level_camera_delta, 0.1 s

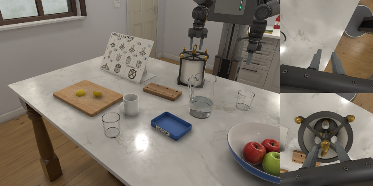R 356 386 1292, 0 100 1, 100 0 -9, 47. L 662 441 1188, 0 100 1, 54 -1 84, 28. Base. Camera 622, 0 48 87, 100 0 0

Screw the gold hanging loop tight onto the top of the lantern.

R500500500500443500500 L500500500 B500500500
